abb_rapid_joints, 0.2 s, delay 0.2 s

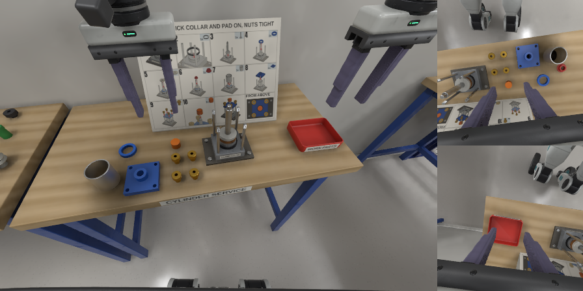R joints 120 48 -105 88 -70 98 -152, 487 -287 184, 0 0 -100, -19 98 0, 63. L joints 109 32 -89 93 -72 101 -106, 457 137 177, -1 0 -100, -20 98 1, 63. Torso joints 280. Base. Head 0 50. Camera 147 1 424, 64 1 -77, 1 -100 0
T_ROB_R: MoveAbsJ [120.3,47.7,-105.3,87.8,-70.2,98.5,-152.2], vmax, fine, tool0;
T_ROB_R: g_MoveTo 62.5;
T_ROB_L: MoveAbsJ [109.4,32.1,-88.7,93.0,-72.4,101.0,-105.9], vmax, fine, tool0;
T_ROB_L: g_MoveTo 62.6;
Set_torso [279.8];
Set_base [0.0,0.0,0.0];
Set_head [0.5,50.3];

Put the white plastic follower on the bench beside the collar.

T_ROB_R: MoveAbsJ [120.2,47.7,-105.3,87.8,-70.2,98.4,-152.2], vmax, fine, tool0;
T_ROB_L: MoveAbsJ [110.3,15.2,-87.3,77.9,-71.9,101.8,-103.5], vmax, fine, tool0;
Set_base [-0.1,0.0,0.0];
